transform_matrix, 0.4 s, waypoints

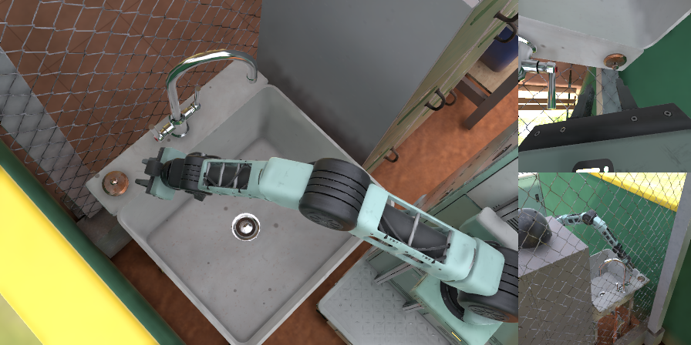R 529 -825 971, 26 -63 -74, 86 49 -12, 40. Camera 684 -379 2271, -26 -19 -95, -71 70 6
matrix: -0.437 0.861 0.259 0.529 0.603 0.495 -0.626 -0.825 -0.667 -0.118 -0.735 0.971; gripper: 0.040

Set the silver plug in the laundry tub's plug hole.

matrix: -0.288 0.914 0.286 0.565 0.645 0.406 -0.647 -0.845 -0.707 -0.002 -0.707 0.938
